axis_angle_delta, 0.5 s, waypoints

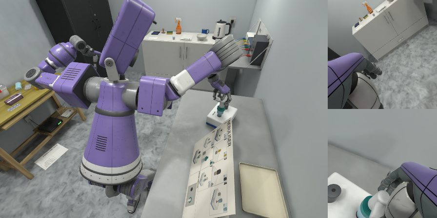R 390 -466 200, -1 -2 -100, -37 -93 2, 54, tips 15 11 125, 24 79 126, 6 80 126, -10 42 56. L 441 372 307, 0 0 -100, -100 0 0, 96, tips 15 12 123, 21 -106 124, 4 -106 125, -13 -107 122. Base. Camera -438 -383 814, 71 24 -66, 29 -96 -4

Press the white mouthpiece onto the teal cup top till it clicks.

right position: 0.0 0.0 1.4; rotation: 0.98 -0.13 -0.18 0.1; gripper: 6.9; thumb: 0.0 -0.6 0.0; index: 0.0 0.9 0.0; middle: 0.0 0.9 0.0; ring: 0.0 -0.1 0.5
left position: 0.0 0.0 0.0
base: 0.0 0.0 0.0
